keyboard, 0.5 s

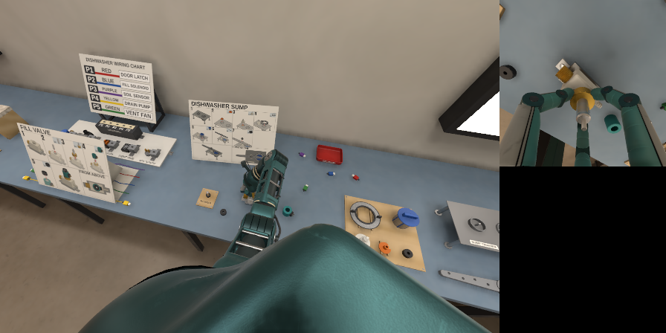R 28 786 414, 4 100 0, 100 -4 4, 30, tips 0 -24 151, 20 12 151, -19 11 151. Base. Head -49 54. Camera 1678, 0 81 58, 100 0 0

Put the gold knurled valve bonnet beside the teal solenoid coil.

> a1 q56 x15
